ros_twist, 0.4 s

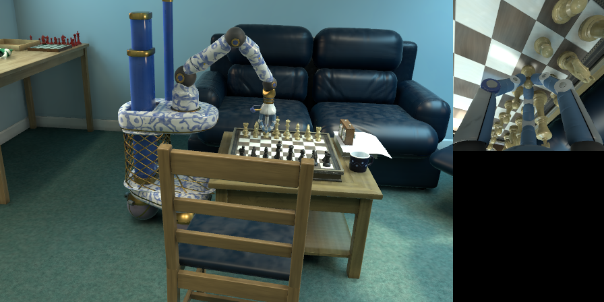R 491 59 99, 0 1 -100, 6 100 1, 10, tips 0 -14 146, 12 6 147, -11 6 147. Base. Camera 471 -2176 839, -8 93 -36, 99 10 3

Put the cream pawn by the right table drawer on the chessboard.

twist: {linear: {x: 0.000, y: 0.001, z: -0.004}, angular: {x: 0.00, y: 0.00, z: 0.00}}
gripper: {position: 0.019}
thumb: {thumb_x: 0.000, thumb_y: -0.020, thumb_z: 0.003}
index: {index_x: 0.017, index_y: 0.013, index_z: 0.003}
middle: {middle_x: -0.019, middle_y: 0.009, middle_z: 0.003}
cmd_vel: {linear: {x: 0.000, y: 0.000}, angular: {z: 0.000}}
